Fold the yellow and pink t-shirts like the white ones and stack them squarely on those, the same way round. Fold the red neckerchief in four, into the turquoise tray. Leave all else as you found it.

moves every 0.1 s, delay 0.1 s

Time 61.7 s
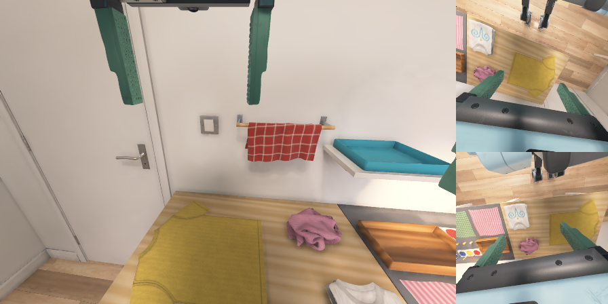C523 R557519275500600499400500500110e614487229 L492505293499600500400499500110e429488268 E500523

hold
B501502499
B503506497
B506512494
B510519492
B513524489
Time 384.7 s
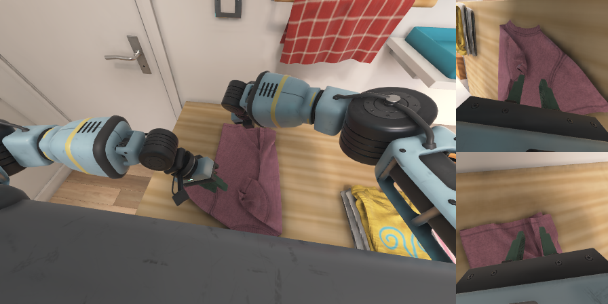C555 R531617365542584534591463479030e561548296 L495616298557582492419558512031e387561296 E508555

hold
R500500500
L500499501
R501500500 L498498505501500502500
R502500500499500501500 L496497511502500504500
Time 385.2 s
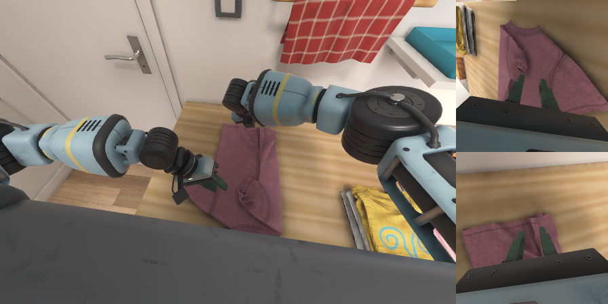C555 R531617365542584534591464479030e562548296 L495616299556582492418557512031e388561296 E508555

R505500501499500503500 L493494521503500507500
R507500502498499505500 L490492531504499510500
R507500502498499506500 L489491539505499512500e511481512
R508500502498500507500 L489492544505499513500e515481513
R508500501498499507500 L493494545505499512500e519485514
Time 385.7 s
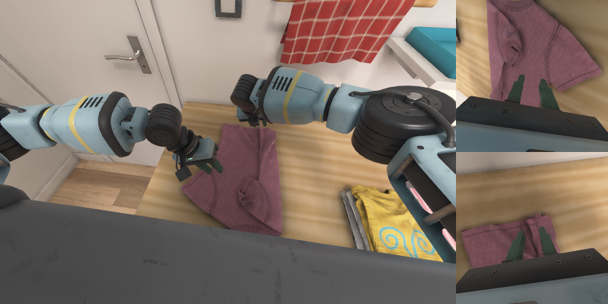C555 R534617366534589531594471480030e568547296 L490612316540592499409540515031e392553301 E508555

R508500502498499507500 L499497546506499511500e523489515
R507502501498499506500 L503501546506499509500e526493515
R506501502498499506500 L505501547506498508500e527494513
R506503502498500506500 L506504547506498507500e528497512
R506503502498500506500 L507505548507499506500e529498511
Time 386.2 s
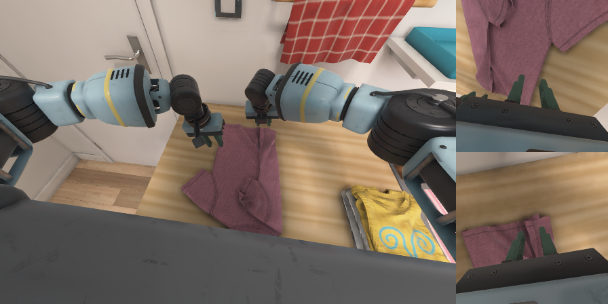C555 R537618366523593529597481483030e574548295 L491612339525596509404524516031e403550307 E508555

R507506501498499506500 L507509547506499506500e530501510
R506505502498499506497 L507509547506499506500e532502509
R506506502498499506500 L506512545504499506500e535504508
R506507501497499507500 L506514542503499506500
R506509501497499507500 L506518536502499505500
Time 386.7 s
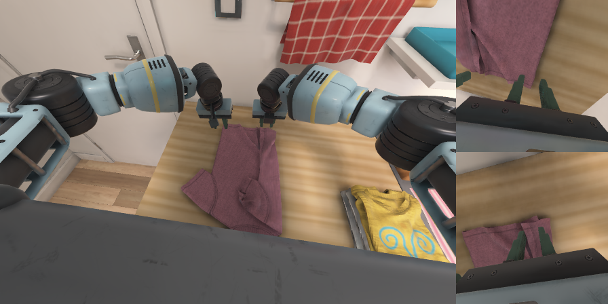C555 R541621367511596525599493485027e580551294 L496617366513597518402510516031e425551313 E508555

R506510501497500506500 L506521528502500504500
R504508501497500505500 L504517519501500503500
R502506500 L503512511501500502500
R501503500499500501500 L502506505
hold
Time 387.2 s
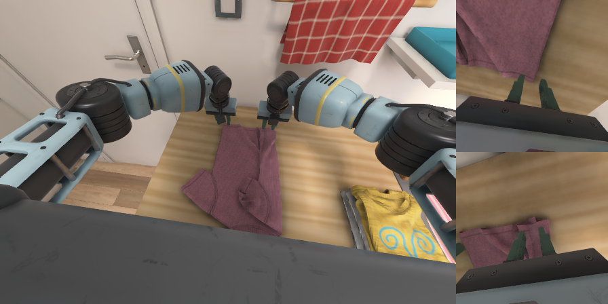C555 R543625367503598520599500485027e582554293 L498625375508598519401505516031e437555313 E508555

hold
hold
R499502500 L500502500
R499504500500500500497 L501505501
R498509499 L502509501
R497513499 L502512502
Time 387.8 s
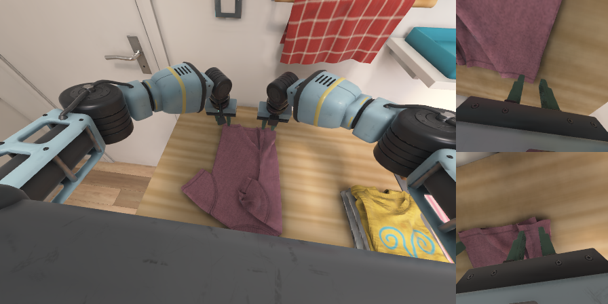C555 R543626367503598520599500485024e581555293 L498626376508598520401505516031e438556313 E508555

R496515499 L503514502
R496514500 L503514502
R497510500 L502510501
R499506499 L501506501
hold
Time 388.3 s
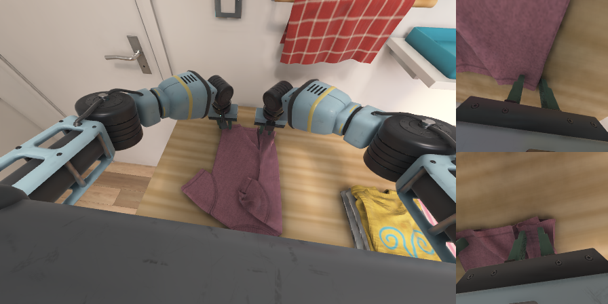C555 R541632367503598520599500485024e579558293 L499632376508598520401505516031e441560312 E508555

R500501500
hold
hold
hold
R500501500500500500497 L501502500500500500497
R500501500500500500493 L502502499500500500493
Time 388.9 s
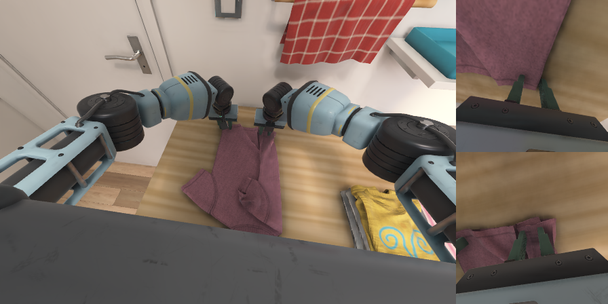C555 R541633367503598520599500485024e578559293 L499632377509598520401506516029e442560312 E508555

hold
R500500500500500500497 L501502499500500501496
L502502500
R500500501500500500497 L502503500500500500496
L502503499
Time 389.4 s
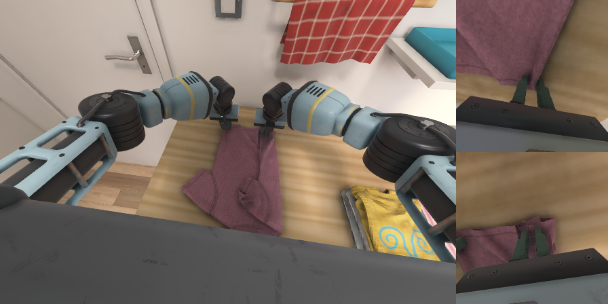C555 R541633367503598520599500485012e579559293 L501632377508598520401505516016e443560312 E508555

R500501501500500500497 L501503499500500500496
L502503499
R500501500500500500497 L502503499499500501497
L502503499
R501501500500500500504 L502503500500500500497
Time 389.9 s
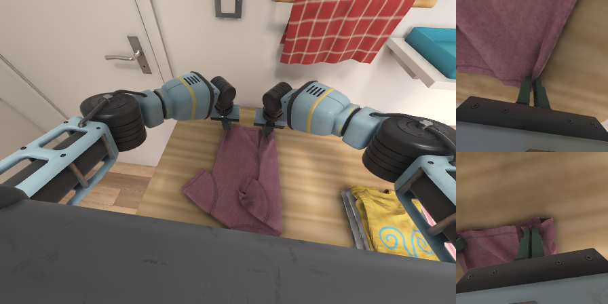C555 R541633367503598520599500485003e578559293 L501632376508598520401505515008e444560312 E508555

L502503500
R500500501500500500495 L502503499
L502503499
L503503499
R500501500
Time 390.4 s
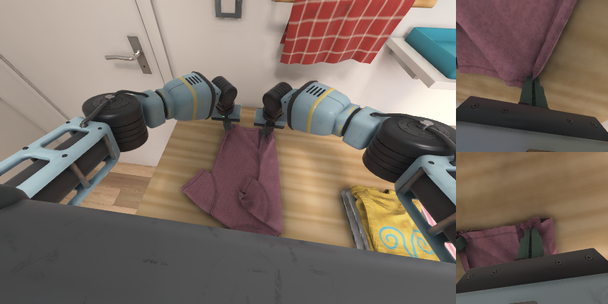C555 R541633367503598520599500485002e579559293 L502632376508598520401505515003e444560312 E508555

hold
hold
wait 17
R501497501500500501500
R502493501 L500502500
R505487501500500502500 L500501500
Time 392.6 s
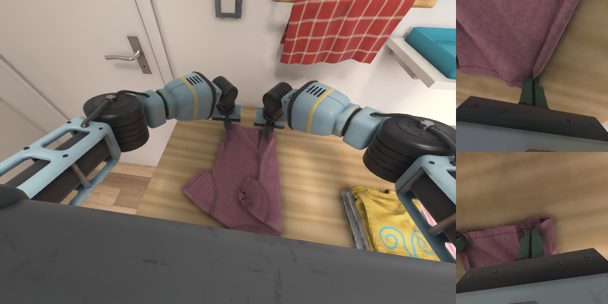C555 R541632367503598521599501485002e580558293 L503632376508598520401505515003e445560312 E508555

R507483500501499504500 L500500500
R511483500501499505500
R516485500501499506500e522491495 L500500500
R520489500501499506500 L500500500
R524492500501500507500
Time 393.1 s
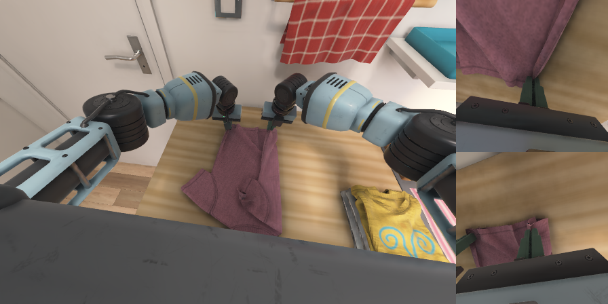C555 R547624367494597522599509487002e590554290 L503632376508598520401505515003e445560312 E508555

R526497499500500507500
R527499500501499507500
R526504499501499506500
R525507498501499506500
R524510499501499506500
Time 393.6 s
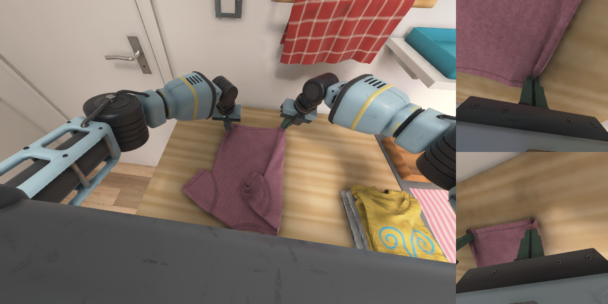C555 R561623366482596523597521488002e602557284 L503632376508598520401505516003e445560312 E508555

R523512499501500506500
R520513499501500505500
R516512499501500504500
R512509499
R507506499500500501500
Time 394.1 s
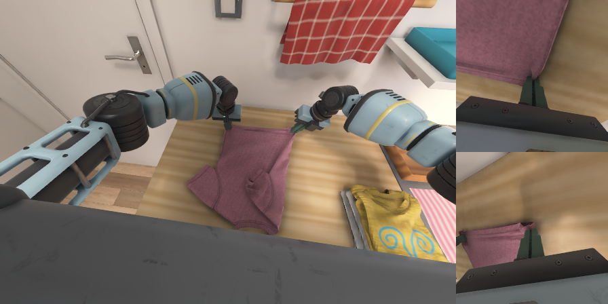C555 R571630365473593525595530489002e607562280 L503632376508598520401505516003e445560312 E508555

hold
hold
R501500500
R501500500
hold
R500497500500500498500
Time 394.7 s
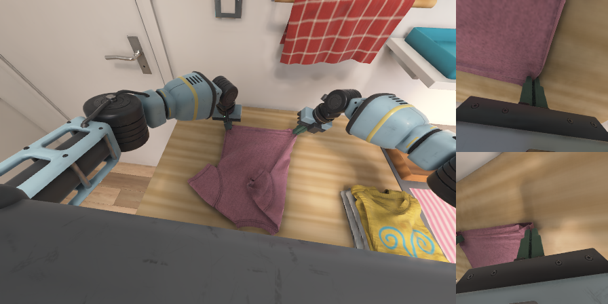C555 R572631365473593525595531489002e607562279 L503632376509598520401505516003e445560312 E508555

R499493500500500496500e500491503 L499500500500500499500
R496488501499501494500e498486506 L499500500500500498500
R493485501498501491500 L500500500499500498500
R487484501498501489500 L500500500499500497500e496498501
R482484502498501488500 L500499500500501497500
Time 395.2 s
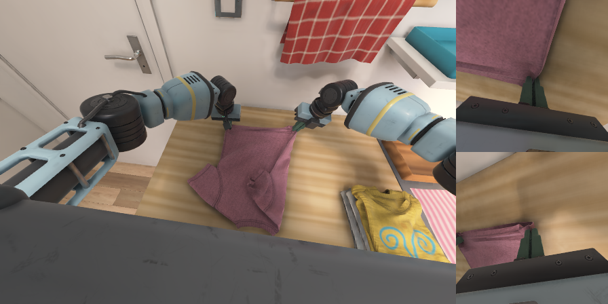C555 R569624366485596523598518487002e605555283 L503632376512597519402509515003e443560312 E508555

R477488502498501489500 L499500500500501497500
R475491503498501489500 L500500500499500497500
R475496503498501489500 L500500500499500497500
R474499503498501490500 L500500500500500497500
R474503502499501490500 L500500500500500497500
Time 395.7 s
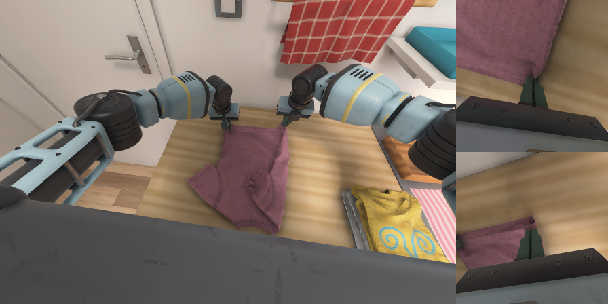C555 R557620367504598520599499485002e594551289 L502632376517597518402514516003e441560312 E508555

R475505503499501489500 L500500500500501497500
R476510503498501489500
R478514502498501489500
R484517502499501493500
R490517501
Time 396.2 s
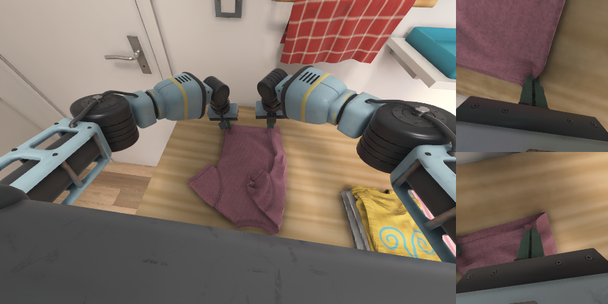C555 R545625369523596517597480484002e573553295 L503632376520596518403517517003e439561312 E508555

R496513500
R498508500
R499504500
hold
hold
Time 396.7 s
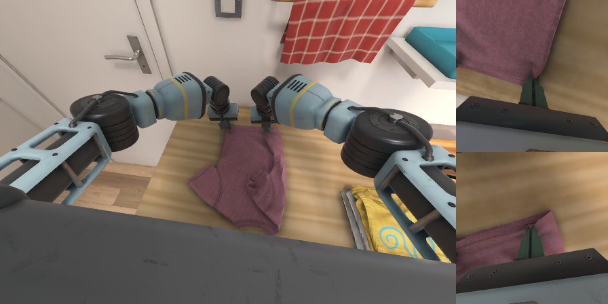C555 R543630369523596517597480484002e567557295 L502632376520596518403517517003e438561312 E508555

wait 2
R500500500500500500510
R500500501500500500506
hold
R499500500
R499499500500500500512
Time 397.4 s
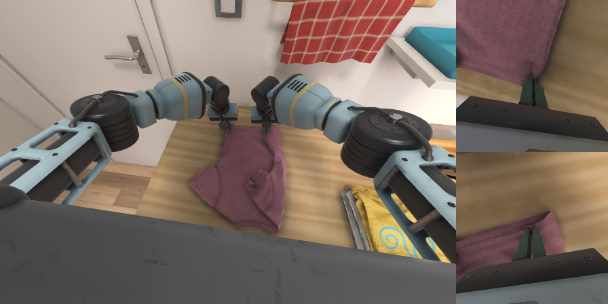C555 R543629369523596517597480484006e567557295 L502632376520596518403517517003e438561312 E508555

R498497500
R497488499501502501517e505490501
R496475497502504504500e515482501
R497469495502506507500e523481500
R498474490501508508500
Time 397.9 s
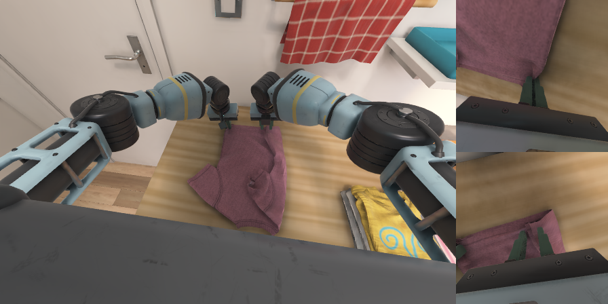C555 R542622369520596518596484479023e572551295 L503632376520596518403517517003e439561312 E508555

R498481485501510508504
R497482482501511509500
R497484479500512509500
R497486476499513508500
R496489474499514507500
